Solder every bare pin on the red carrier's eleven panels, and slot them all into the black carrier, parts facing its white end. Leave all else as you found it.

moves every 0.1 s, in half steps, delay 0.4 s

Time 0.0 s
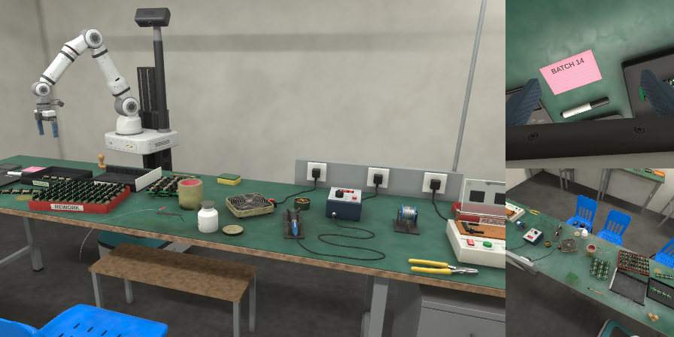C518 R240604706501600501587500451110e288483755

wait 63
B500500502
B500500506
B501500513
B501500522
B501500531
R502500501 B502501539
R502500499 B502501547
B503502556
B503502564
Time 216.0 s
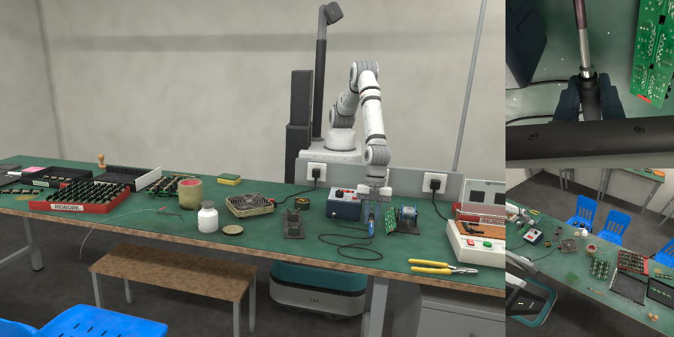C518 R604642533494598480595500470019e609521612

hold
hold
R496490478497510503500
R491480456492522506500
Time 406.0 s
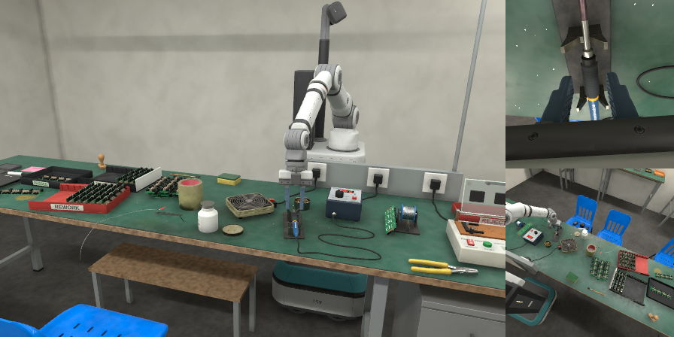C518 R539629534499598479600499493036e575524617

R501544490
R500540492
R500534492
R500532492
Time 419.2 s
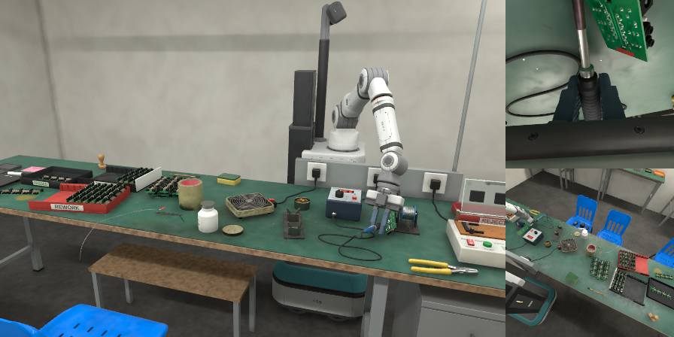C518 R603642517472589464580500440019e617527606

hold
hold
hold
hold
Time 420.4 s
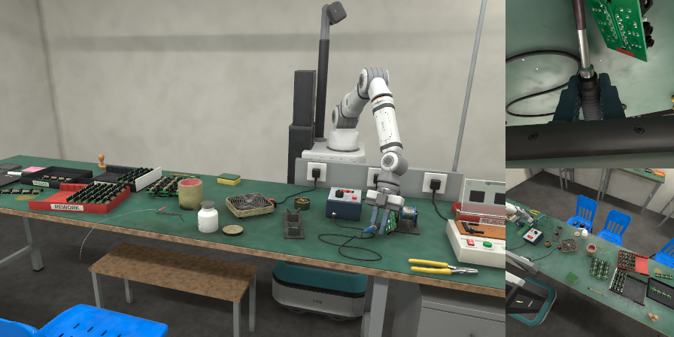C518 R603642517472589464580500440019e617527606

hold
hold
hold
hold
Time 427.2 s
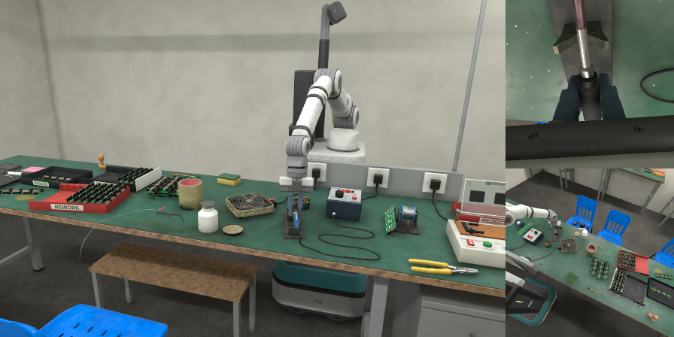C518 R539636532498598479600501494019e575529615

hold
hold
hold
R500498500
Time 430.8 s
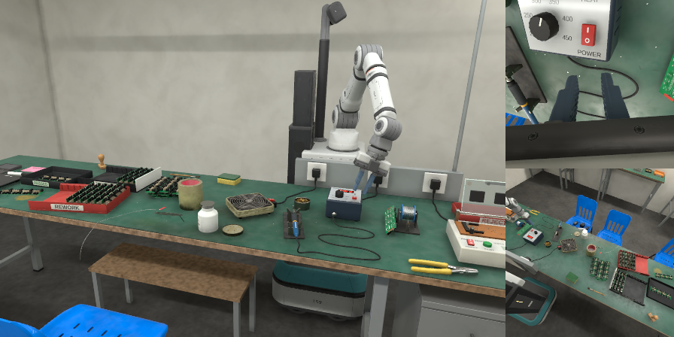C518 R598618547465594498592534481024e616506621

R590522519511510520500
R569550513511508526500
R544570506513504528500
R523568500510502525500
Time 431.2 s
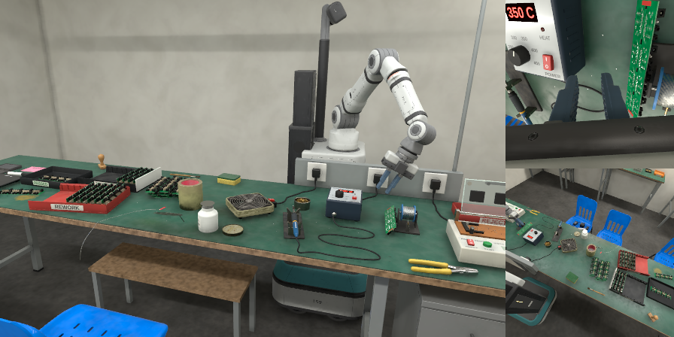C518 R619618552454589509585546477024e631510619

R508548500506500516500
R500524500502500507500
R498506499
hold
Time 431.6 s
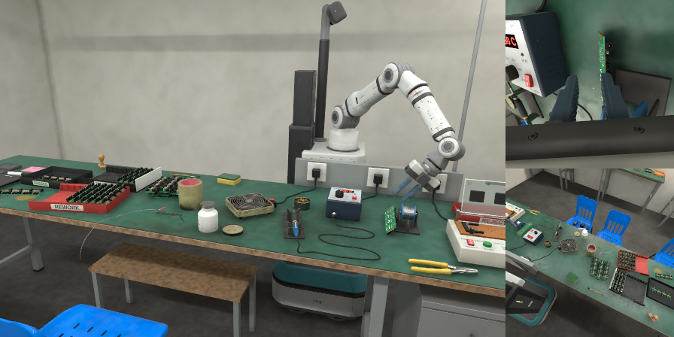C518 R635627554440578519574563477024e644524612

hold
hold
hold
hold
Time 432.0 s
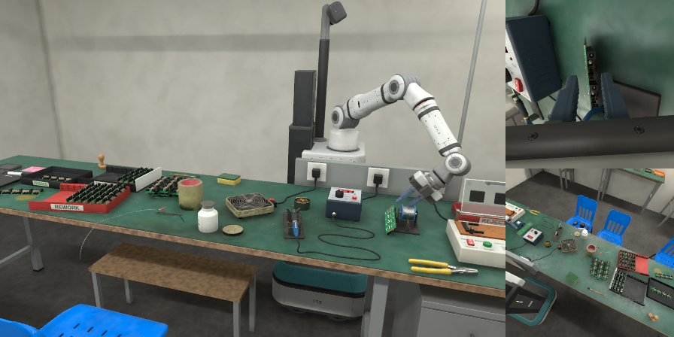C518 R636634554434572521569569478024e648532609

R500500500
hold
hold
hold
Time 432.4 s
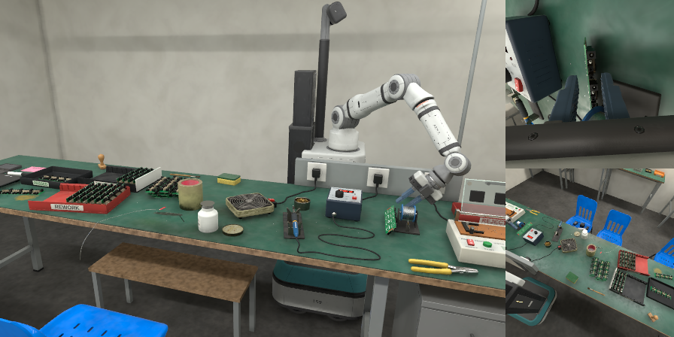C518 R636634554434572521569569478024e648532609

hold
hold
hold
hold
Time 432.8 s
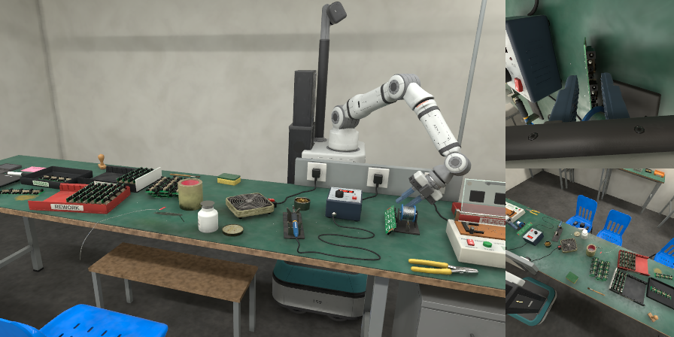C518 R636634554434572521569569478024e648532609

hold
hold
hold
hold
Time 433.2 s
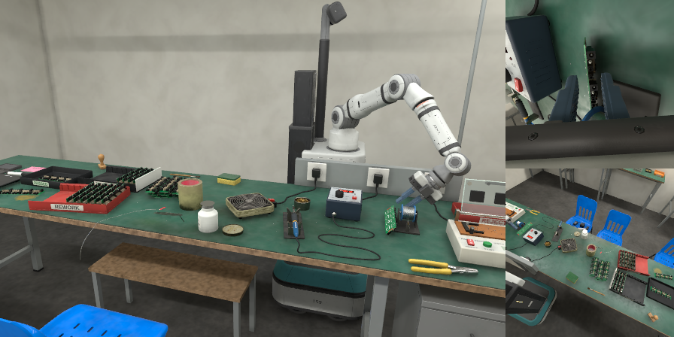C518 R636634554434572521569569478024e648532609

hold
R489514503
R475526508
R471530509
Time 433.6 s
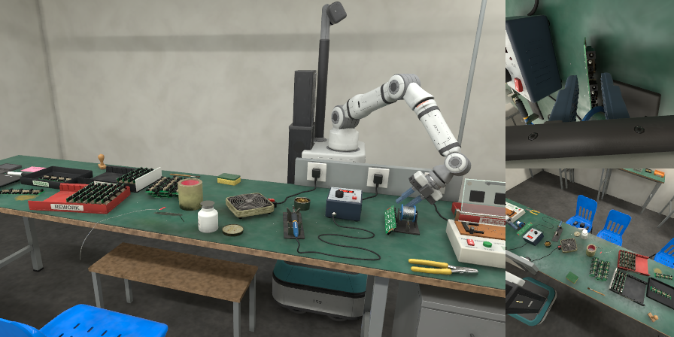C518 R636634554434572521569569478024e648532609

R477524508
R488514505
hold
R500500500
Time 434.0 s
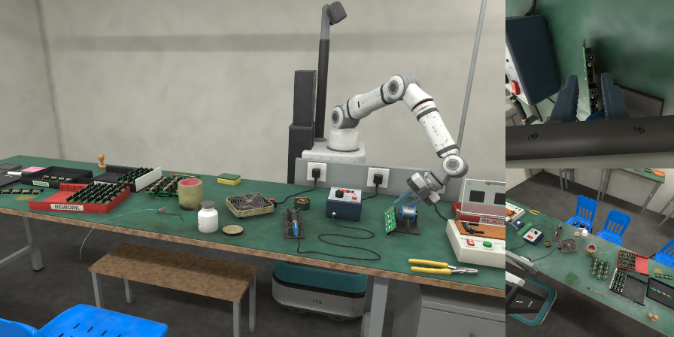C518 R633636555434572521569569478024e647533609

R500500500500500500476
hold
hold
hold
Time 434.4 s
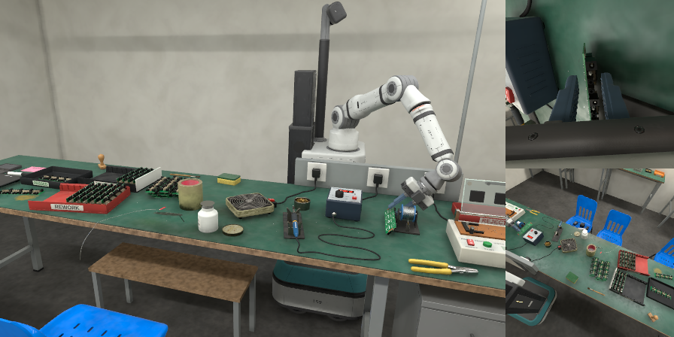C518 R630640556434572521569569478024e646534608

hold
hold
hold
hold
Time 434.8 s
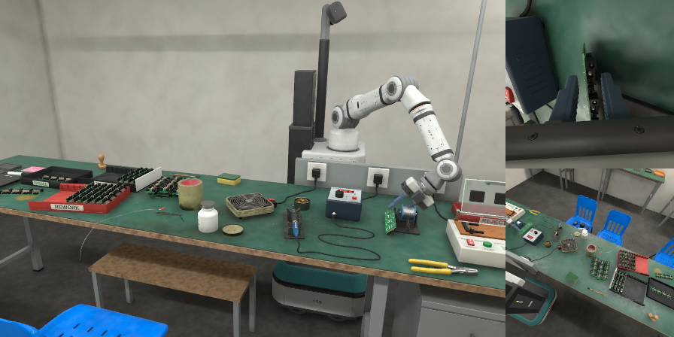C518 R630640556434572521569569478024e646534608

hold
hold
R498498501
R493484504499500498500
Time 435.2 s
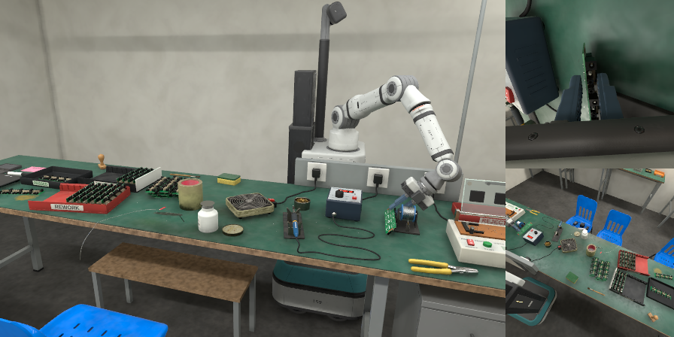C518 R630640556434572521569569478012e646534608

R486466505497500495500
R482448505494500484500
R484438504493500473500
R486434506490500468500
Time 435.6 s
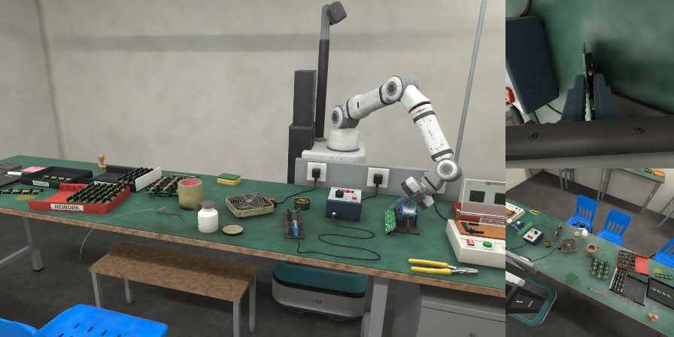C518 R630640556434572521569569478008e646534608

R486438506490500468500
R488444507490500468500
R488448507488500468500
R488448507488500468500
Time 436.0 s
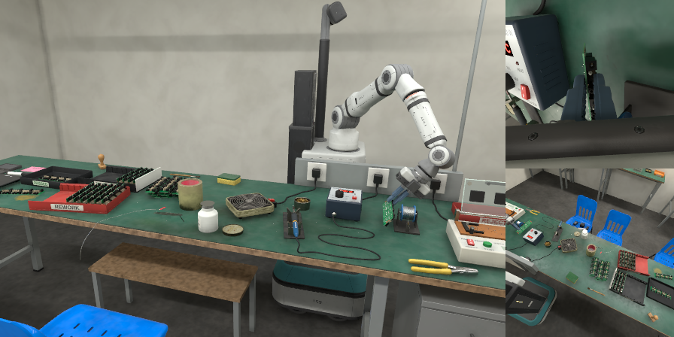C518 R627630557443580518576560476008e640521613

R488446507490500468500
R488446507490500468500
R489448509490500468500
R490450508490500470500
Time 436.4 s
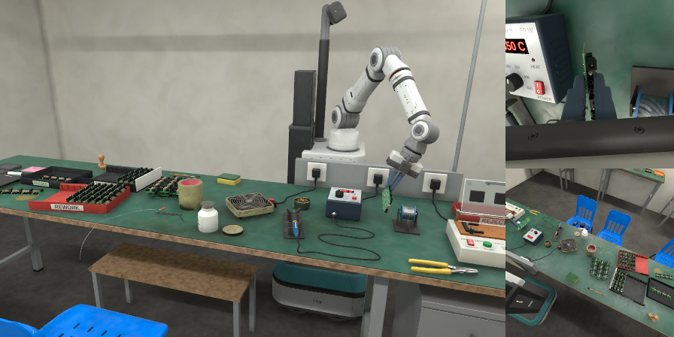C518 R624618559464593511588538472008e630506623

R490456506491500473500
R495474503
R498492501499500496500
hold
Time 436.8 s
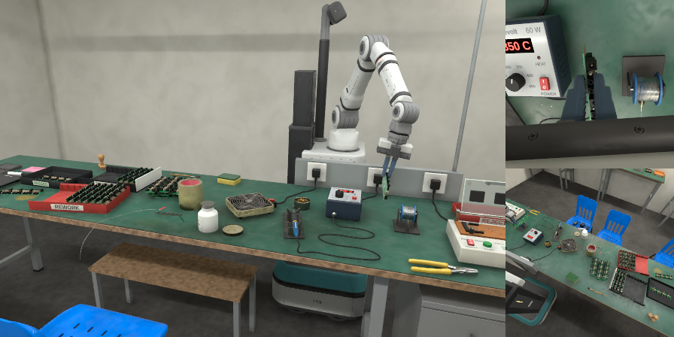C518 R622607560487599504595514471008e621495634

R500500500
hold
hold
hold
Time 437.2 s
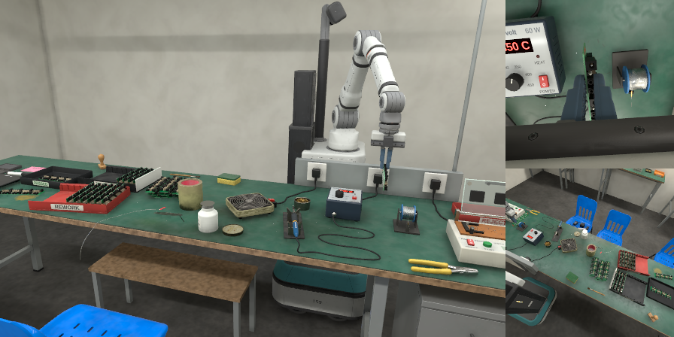C518 R621601561499600500595500470008e617491639

hold
hold
hold
hold
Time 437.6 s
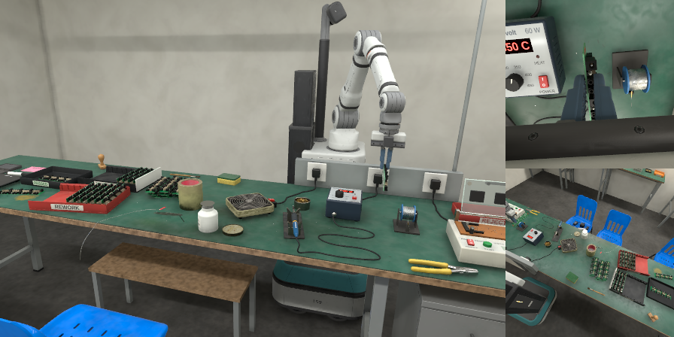C518 R621601561499600500595501470008e617491639

hold
B498500500
B495500500
B493500500
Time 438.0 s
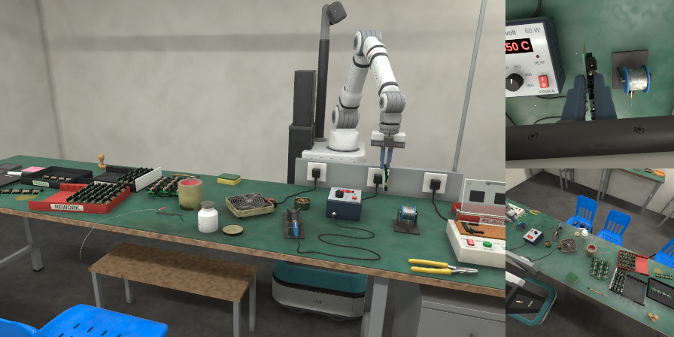C518 R621601561499600500595501470008e617491639

B490500500
B487500499
B485500499
B482500499
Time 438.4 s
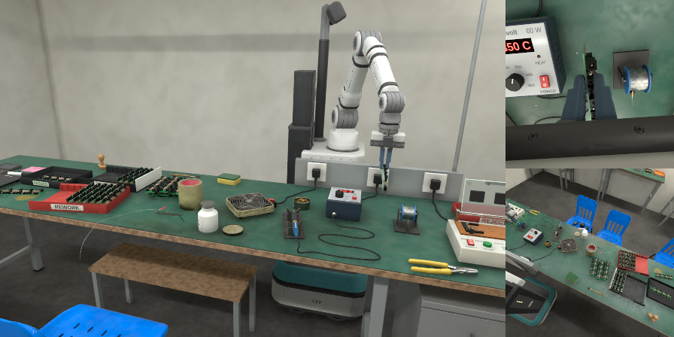C518 R620601561499600500595501470008e616492639

B479500499
B477500499
B475500498
B472500498
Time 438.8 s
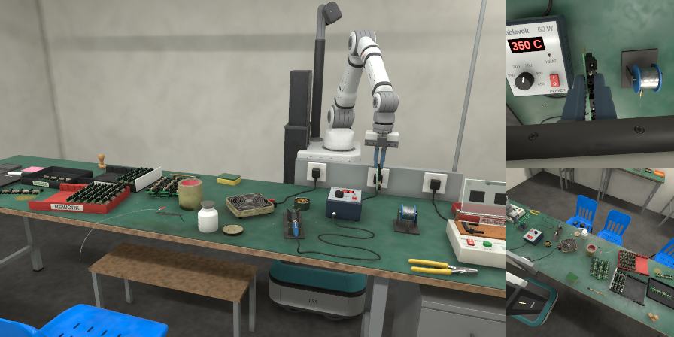C518 R615601563499600500595501470008e611492640

B469500498
B467500497
B465500497
B462500496
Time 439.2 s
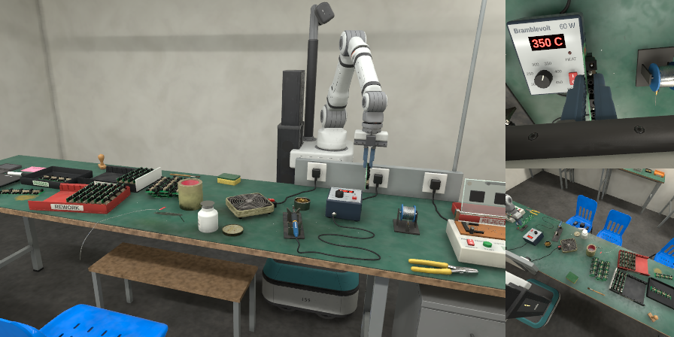C518 R605601565499600500595501470008e602491643

B460501496
B458501496
B457501497
B455501497
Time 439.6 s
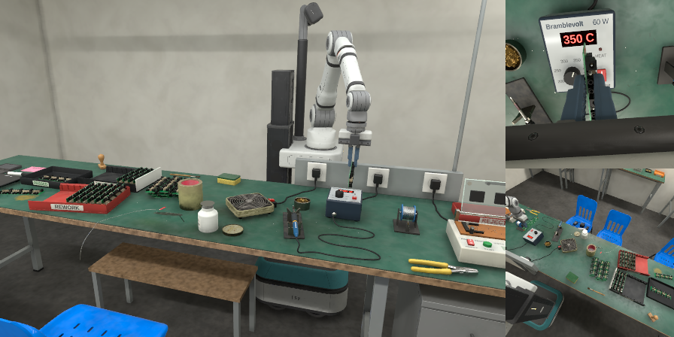C518 R592601569499600500595501470008e589491647

B452501497
B451501498
B449500498
B448500498
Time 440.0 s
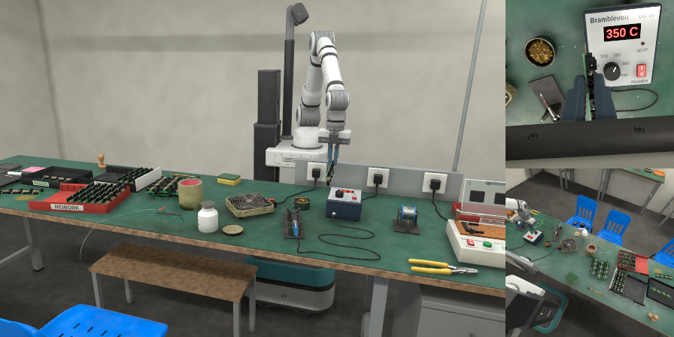C518 R574601574499600500595501470008e571492651

B447501498
B445501498
B443500499
B443500499
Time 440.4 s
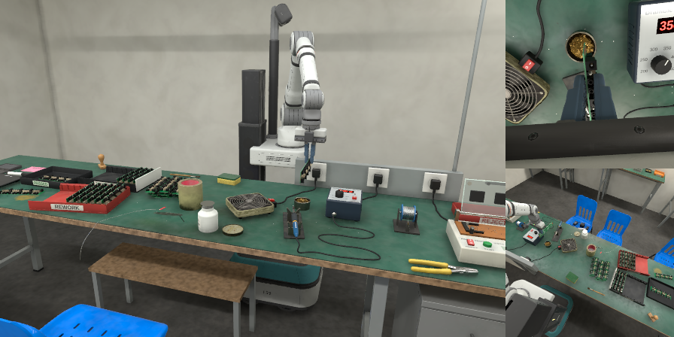C518 R553601580499600500595501469008e551491657

B442500498
B441500498
B440500498
B440500498
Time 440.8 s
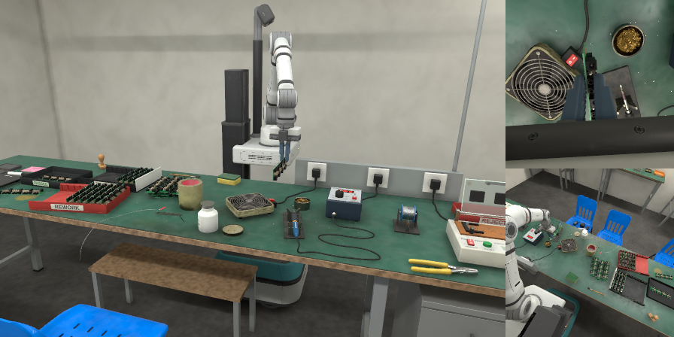C518 R530601586499600500595501469008e528492664

B439500497
B439501497
B439500497
B438500498
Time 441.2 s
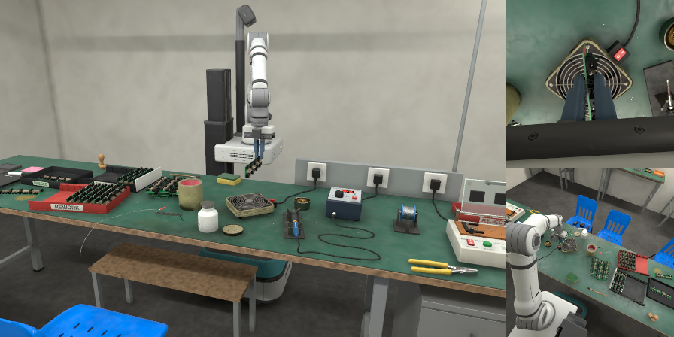C518 R505601593499600500595501468008e504491671

B438500498
B439500498
B439500498
B439500497
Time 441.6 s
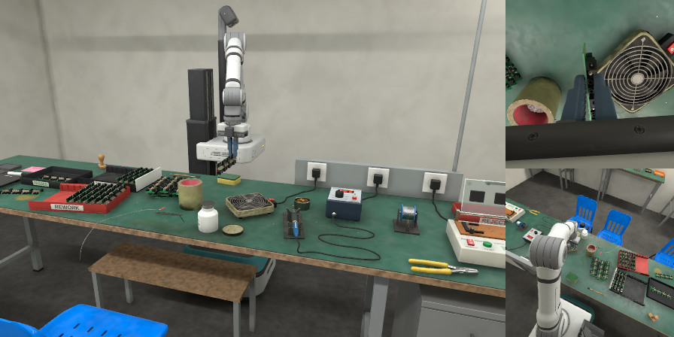C518 R479601601499600500595501468008e478491679

B440501497
B440501497
B441501498
B442501498
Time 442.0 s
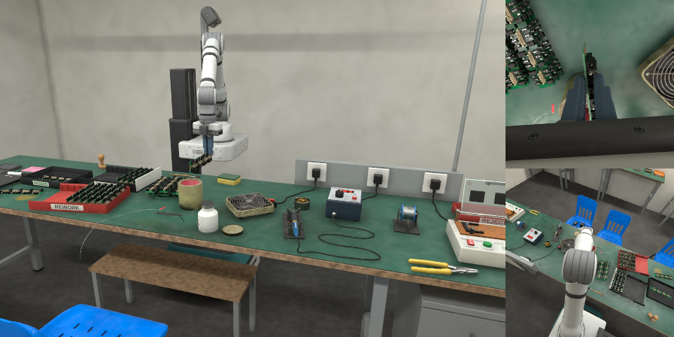C518 R454601609499600500595501468008e453491686

B443501499
B444500500
B445501500
B446501500
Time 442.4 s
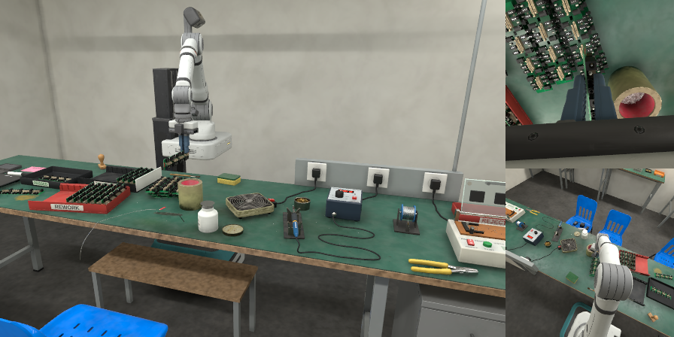C518 R428601616499600500594501467008e428492694

B448500501
B450500501
B451500500
B453500500
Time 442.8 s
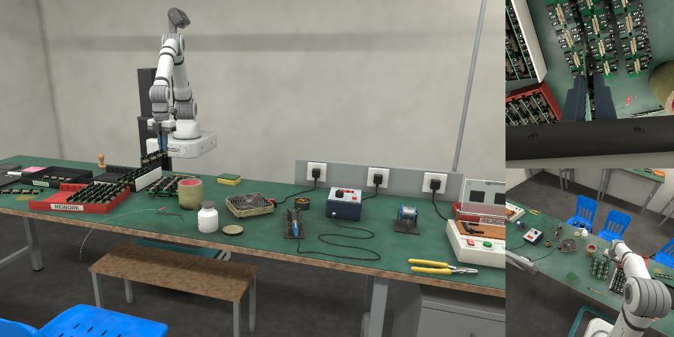C518 R404601623499600500594501466008e405491701

B455500499
B456500499
B458500498
B461500498
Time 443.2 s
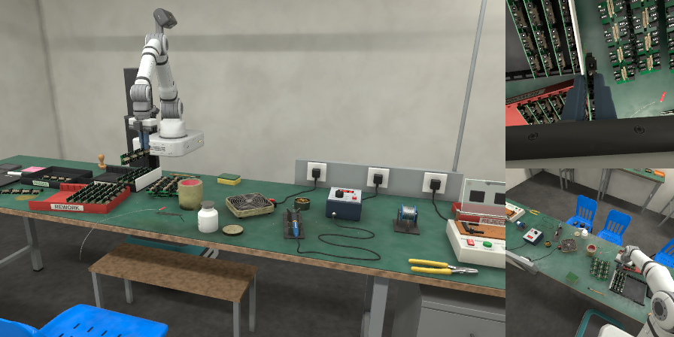C518 R384601630499600500594501466008e384491708

B463500498
B465501498
B467501498
B469501499
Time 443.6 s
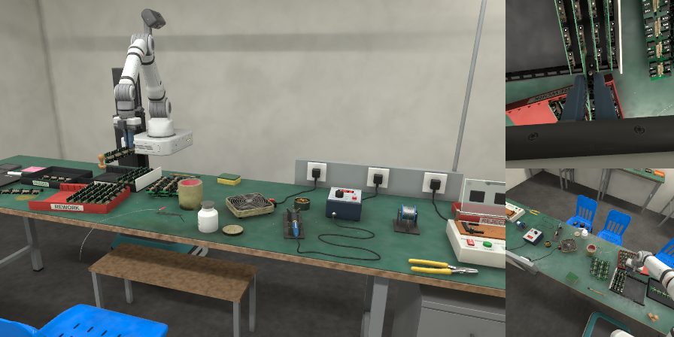C518 R365601636499600500594501466008e366491714

B472501500
B475501501
B477501501
B479501501
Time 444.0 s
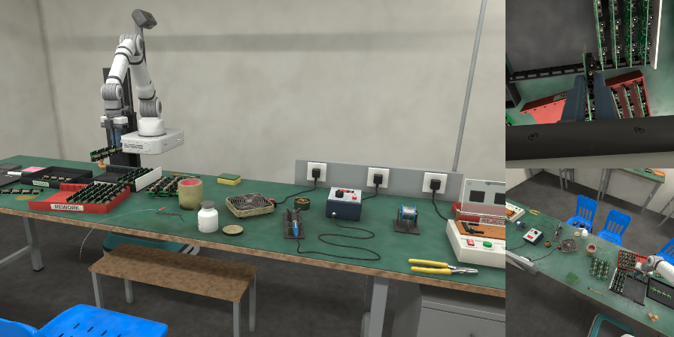C518 R350601641499600500594501465008e351491718

B482501501
B485501501
B488501501
B490501501
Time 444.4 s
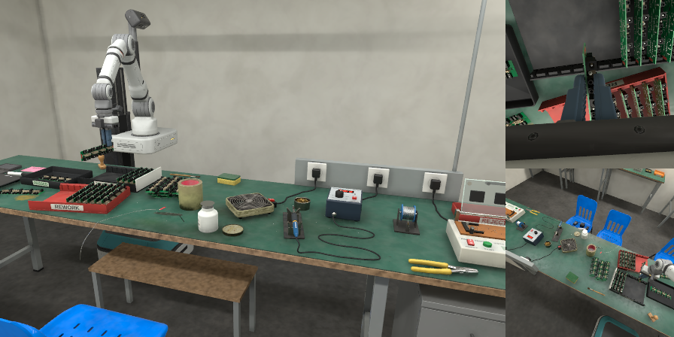C518 R339601644499600500594501465008e340491722

B493501500
B496501500
hold
hold
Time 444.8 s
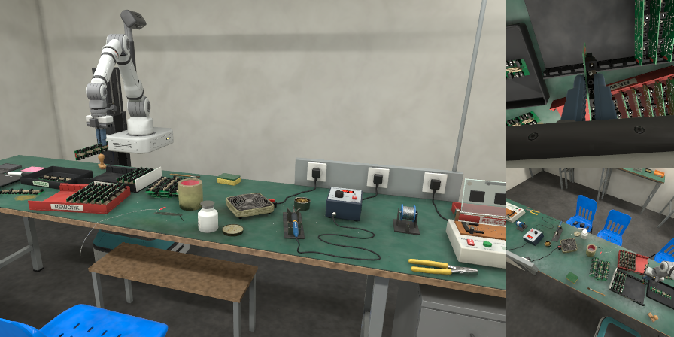C518 R333601646499600500594501465008e334491724

B500500500
hold
hold
hold
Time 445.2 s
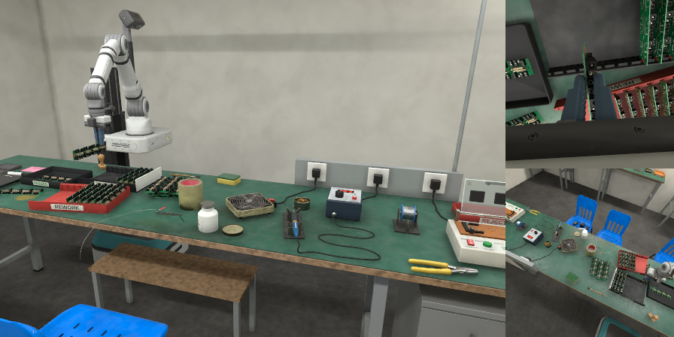C518 R331601647499600500594501465008e332491725

hold
R521504514500498500500
R543508531500496500500
R562514544500496500500
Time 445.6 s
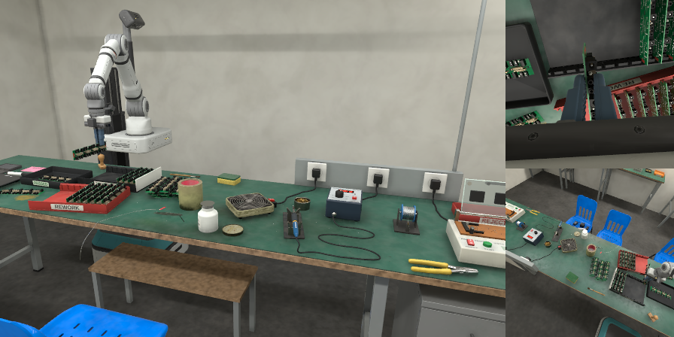C518 R331601647499600500594501465008e332491725

R570520548500496500500
R570536548500496500500
R564550545501496498500
R554564538501496498500
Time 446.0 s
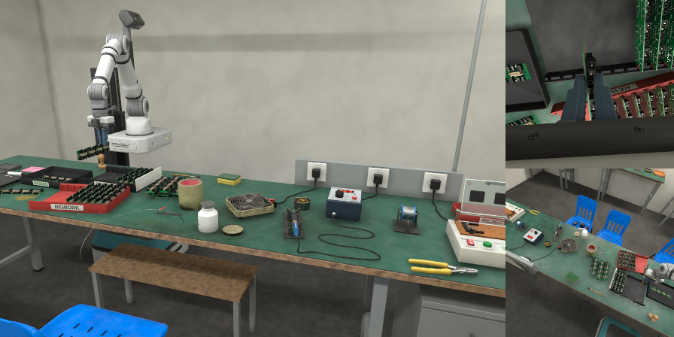C518 R335602650499600500594501467008e334490726

R544570529
R533564522
R524548517
R512524510
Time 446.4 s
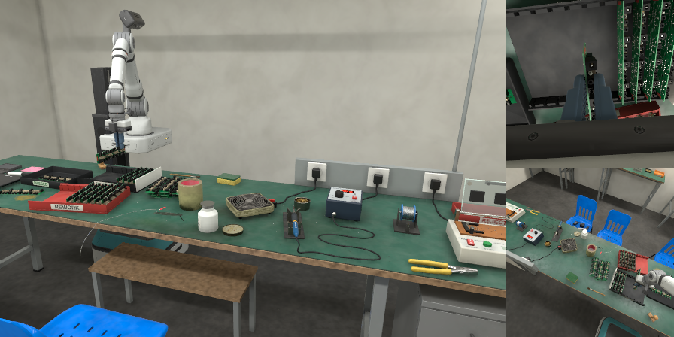C518 R350610660499600500595501469008e340489729

R503508503
R500500500
hold
hold
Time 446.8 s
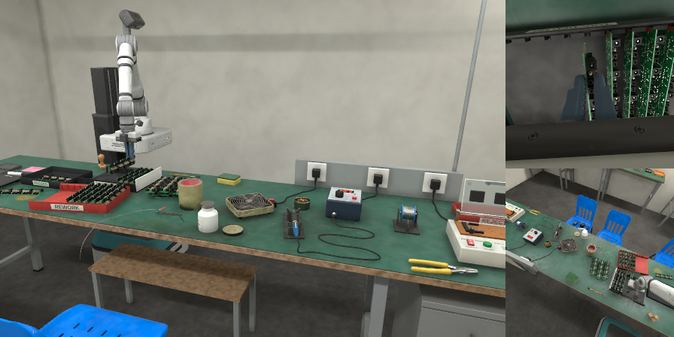C518 R357623666499600500595501470008e345493724

hold
hold
hold
hold
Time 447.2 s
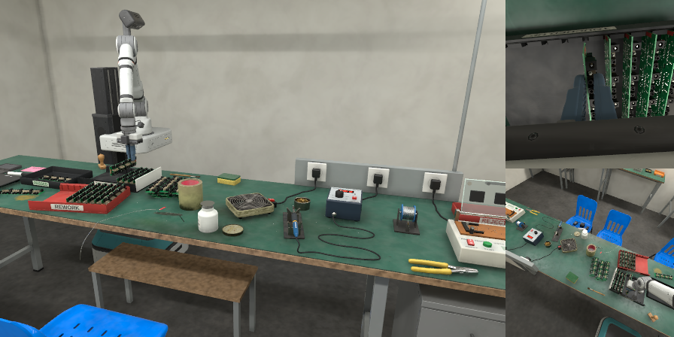C518 R358624666500600500595500470008e345493723

hold
hold
hold
hold
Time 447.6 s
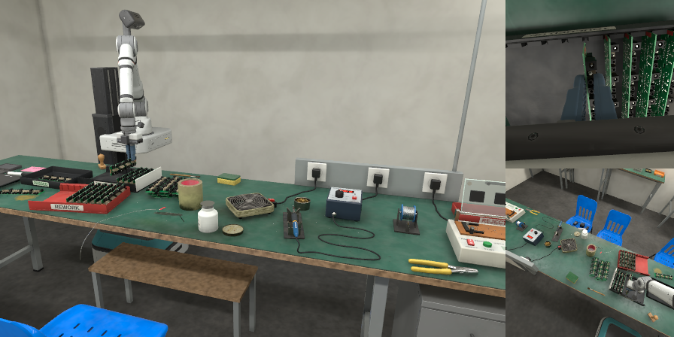C518 R358624666500600500595500470008e345493723

hold
hold
hold
hold
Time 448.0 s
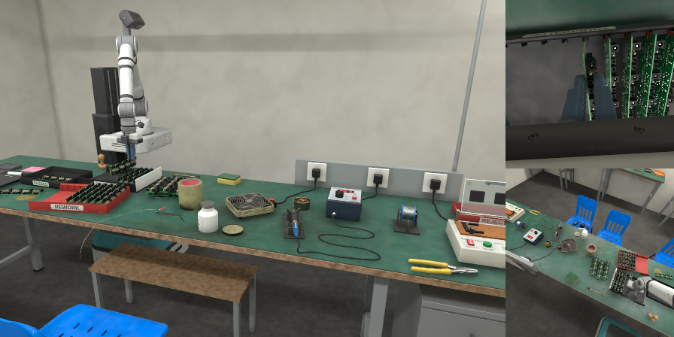C518 R358624666500600500595501470008e345493723

hold
hold
hold
hold
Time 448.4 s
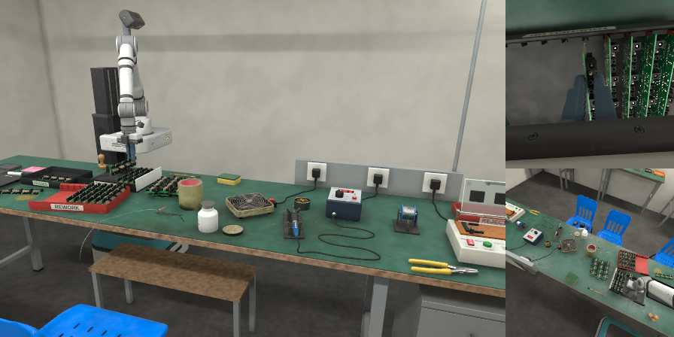C518 R358624666500600500595501470008e345493723

hold
hold
hold
hold
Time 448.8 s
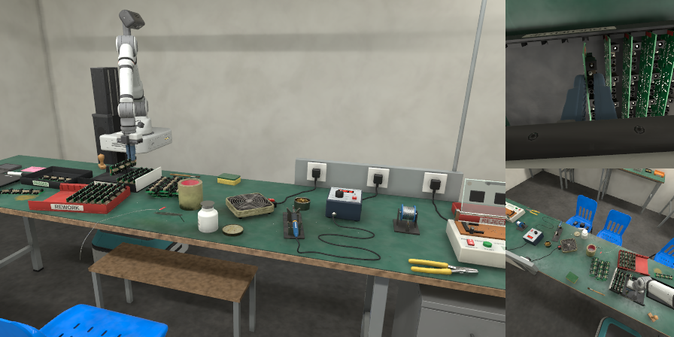C518 R358624666500600500595501470008e345493723

hold
hold
hold
R500520500
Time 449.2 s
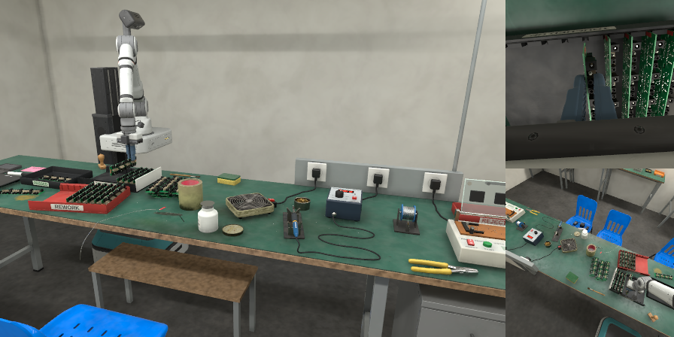C518 R358624666500600500595501470008e345493723

R500538500498500499500
R501540498
R500528500
R500524500
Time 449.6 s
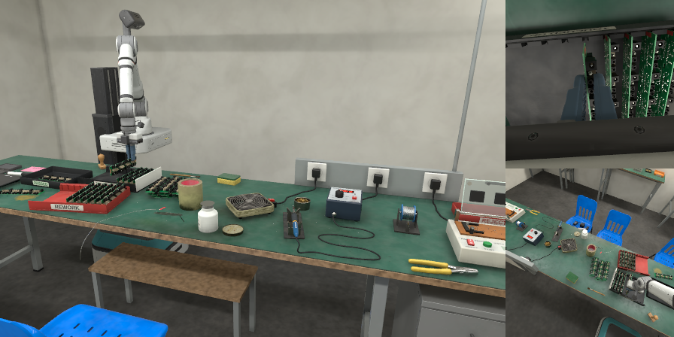C518 R358624666500600500595501470008e345493723

R500524500
R500524500
R500520500
R500514500
